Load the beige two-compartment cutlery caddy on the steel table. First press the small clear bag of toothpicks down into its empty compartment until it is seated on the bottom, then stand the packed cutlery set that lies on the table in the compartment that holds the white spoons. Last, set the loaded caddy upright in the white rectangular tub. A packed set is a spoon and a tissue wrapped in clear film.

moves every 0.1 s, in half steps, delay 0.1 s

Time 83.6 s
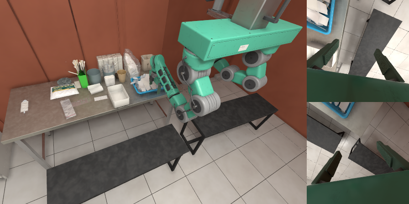C545 R596662545491600503527500596104e652639473 L522688473502600509552507415104e566657390

hold
B501500494
B502502480
B504503462
B505504446
B506504437
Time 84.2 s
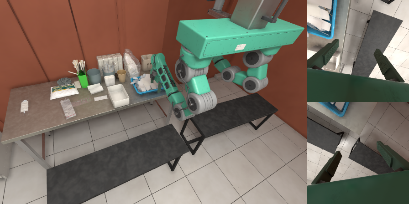C545 R606662546491600504536500593104e654639470 L526688482503600509544507410104e561657395

B506505437
B505504445
B504503459
B502502477
B501501487
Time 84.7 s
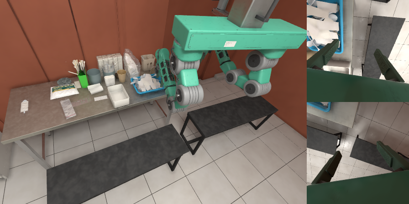C545 R624662547492599506552500586104e658639463 L534688498505600508527507404104e553657406

B502502481
B503504464
B504505447
B505506437
B506506437
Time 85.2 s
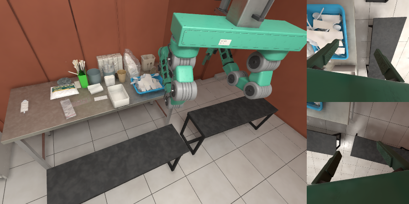C545 R638662545493600507563500577104e660639457 L542688508506600507514507401104e548657415

B505506445
B503504460
B501502478
B501501487
B501502480
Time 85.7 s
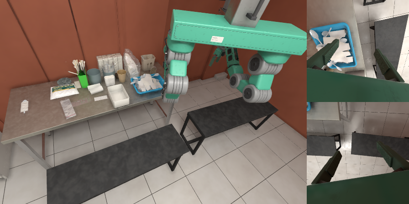C545 R650662541493600507573500569104e661639451 L550688518507600507501507400104e545657424

B502505461
B503507445
B503508437
B503507437
B503506447
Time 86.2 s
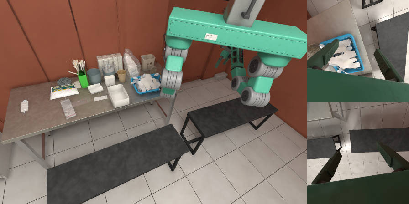C545 R666662533495599509584500554104e660639442 L563688528508600505483507402104e541657437

B502504463
B501502482
B500501487
B500503476
B501505458
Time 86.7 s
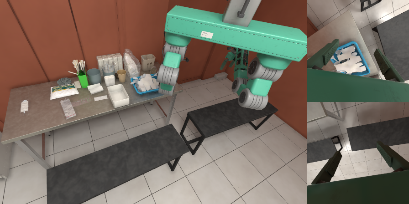C545 R674662527496600509589500546104e659639437 L571688532508600505473507404104e540657444

B501507443
B501508437
B501508440
B501507450
B501505466
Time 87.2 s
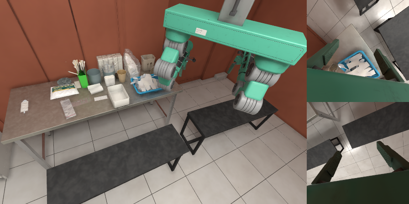C545 R688662512498599510596500527104e655639427 L588688538509600503454507411104e540657457

B501502483
B500501487
B499503474
B499506455
B499508442
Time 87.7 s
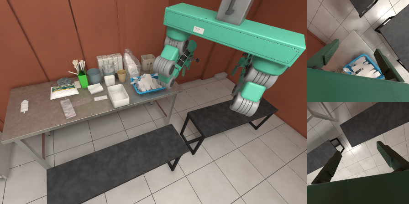C545 R693662503499600510599500517104e652639422 L596688539509600502446507416104e541657464

B499509437
B499508442
B500506453
B500504470
B500502485
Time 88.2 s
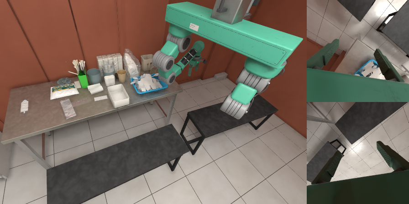C545 R700662486500599510600500499104e645639414 L612688539509600500431507428104e543657475

B499502485
B498504469
B497506451
B497507440
B497507438
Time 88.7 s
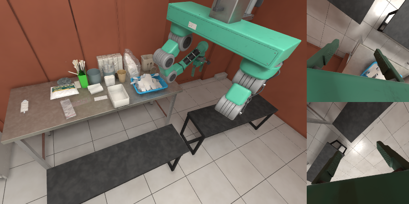C545 R703662473502600510599500486104e639639408 L622688536509600499423507437104e546657482

B497507443
B498505458
B499503476
hold
hold
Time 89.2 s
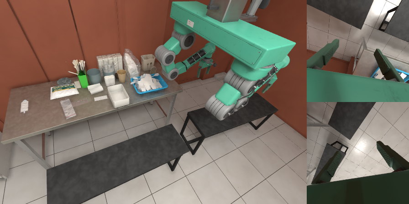C545 R704662459503599510596500473104e633639403 L632688533509600498415507448104e549657489

hold
hold
L497500503
L480504515500498500500
L460506527499494502500
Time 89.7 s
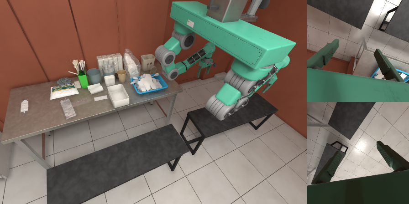C545 R704662460503600509596500474104e633639404 L631688534509600498415507447104e549657488

L435510542499490502500
L424512551501488503497
L413514559501486503500
L405516563501486504496
L404514567501486504500e516508472
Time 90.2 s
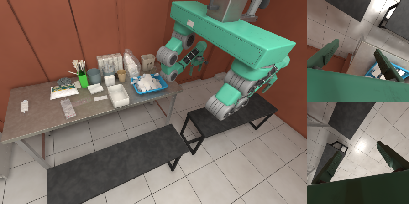C545 R704662460503600509596500474104e633639404 L612691546508600498421505439100e547656480

L407516564501486504500
L405516565501484503500
L402514566501484503500
L404516567501486504500
L406514566501486504497
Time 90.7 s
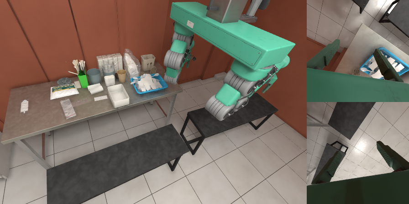C545 R704662460503600509596500474104e633639404 L588695562506600499429504429100e554658477

L406514566501486504500
L402514566501486504500
L401516568501486504496
L401514568503484505500
L404514567503484505500
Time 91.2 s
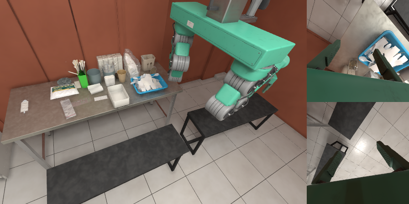C545 R704662460503600510596500474104e633639404 L564699579504600499439502421096e560661488

L406514566501486504500
L404514567501486504500
L404514567501486504497
L407516564501486504500
L415522560501488503500
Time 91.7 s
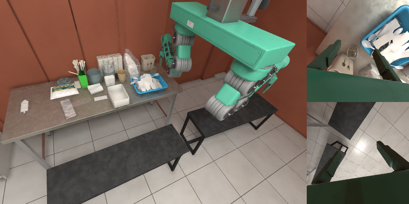C545 R704662460503600510596500474104e633639404 L541703594502600499449500414093e558662504

L423532554503490503500
L434546546501492503500
L453556535501496503500
L466560527
L477556520
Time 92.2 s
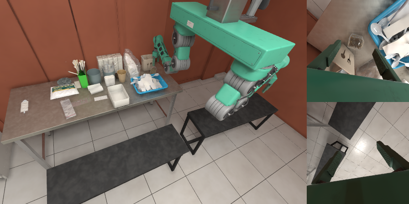C545 R704662460503600510596500474104e633639404 L526714604501600499454500411093e554663515

L483546513
L491528509
hold
hold
hold
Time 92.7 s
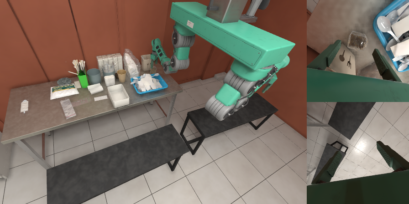C545 R704662460503600509596500474104e633639404 L524720606500600500453500412093e553664516

hold
L501508503503500503500
L499518504507502504500
L499532504509504505500
L499540504509504505500
L499544504
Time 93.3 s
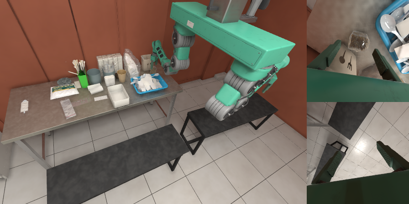C545 R704662460503600509596500474104e633639404 L524726607497600505452503412093e554666514

L499544502
L499538502
L500530500
L500516500
hold
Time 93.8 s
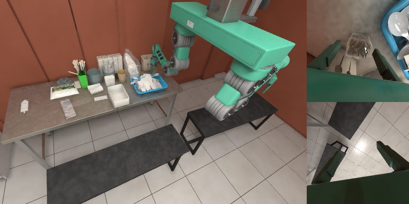C545 R704662460503600509596500474104e633639404 L524734607497600506451503413093e554667513

L500500500
L500500500500500500460
L500500500500500500460
L500500500500500500460
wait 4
L500500500500500500460
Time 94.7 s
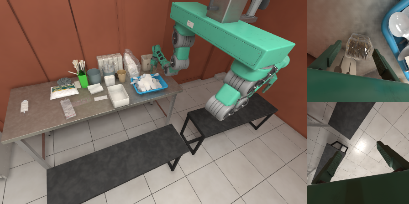C545 R704662460503600509596500474104e633639404 L523734607497600506451504413082e554667513

L500500500500500500460
L500500500500500500460
L500500500500500500464
hold
hold
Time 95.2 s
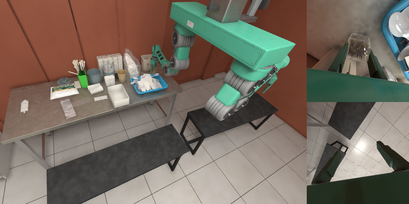C545 R704662460503600509596500474104e633639404 L524734607497600506451504413041e554667513

hold
hold
hold
hold
hold
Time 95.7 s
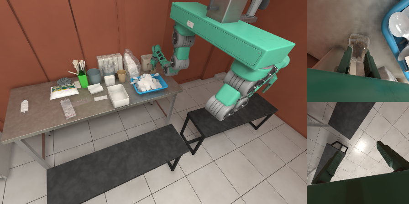C545 R704662460503600509596500474104e633639404 L523734607497600506452504413030e554667513

L500484500
L500466500
L499448502
L499442502500496500500
L499440504500488500500
L499442504499480497500
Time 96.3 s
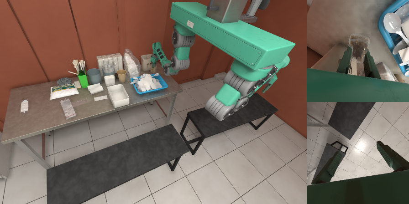C545 R704662460503600509596500474104e633639404 L523724607496600506453504412030e554665513

L498444506499472497500
L496444507497464497500
L497446509497460497500
L496446511497458497500
L497448509499460497500
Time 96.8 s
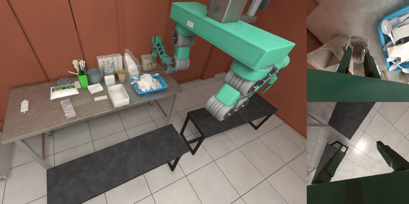C545 R704662460503600509596500474104e633639404 L523710609497600504479503402030e553661518

L495450509499462497500
L496452507499464497500
L497450509497462497500
L497448509497460497500
L496448511497460497500
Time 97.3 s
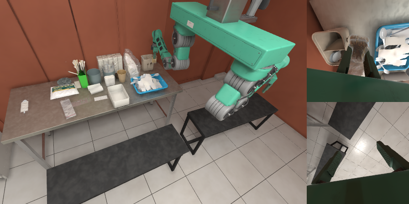C545 R704662460503600509596500474104e633639404 L522698611498600502512502401030e551655523

L492454518499464497500
L489462528499470497500e489474534
L483474545498478499500e483478545
L477488558498486499500e480478554
L473500569
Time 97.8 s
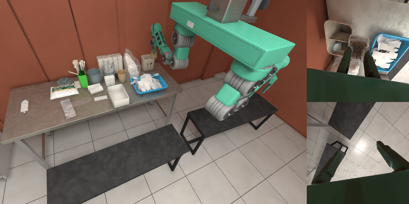C545 R704662460503600509596500474104e633639404 L519689618500600500537500407030e548648533

L470506570502498501500
L474508565502500501500
L478508554
L487506532
hold
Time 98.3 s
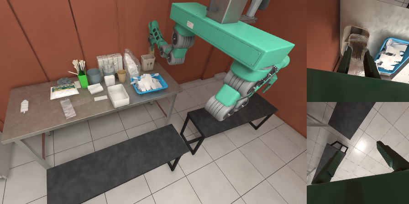C545 R704662460503600510596500474104e633639404 L513690633500600499539499408030e543642546

L500502500
hold
hold
hold
hold
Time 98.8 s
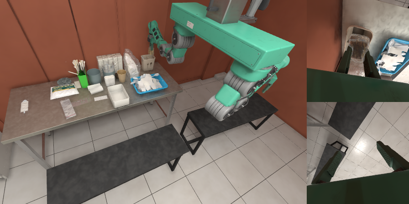C545 R704662460503600509596500474104e633639404 L513690634500600500539500408030e543642545

hold
hold
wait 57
L502508501
L503518499
L503534497
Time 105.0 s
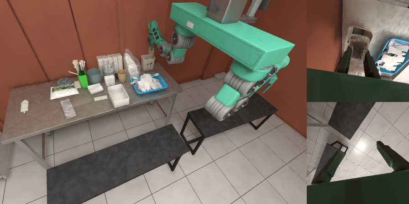C545 R704662460503600509596500474104e633639404 L513691634500600500539500408030e543643545

L501546496502500501500
L501558498
L501566498
L500570500
L500570500
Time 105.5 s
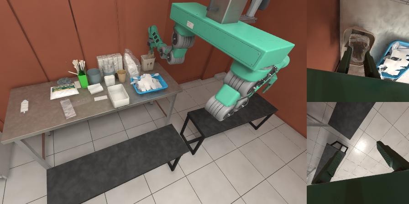C545 R704662460503600509596500474104e633639404 L513704633500600501539501408030e544647543

L500572500
L500572500
L500566500
L500558500
L500548500
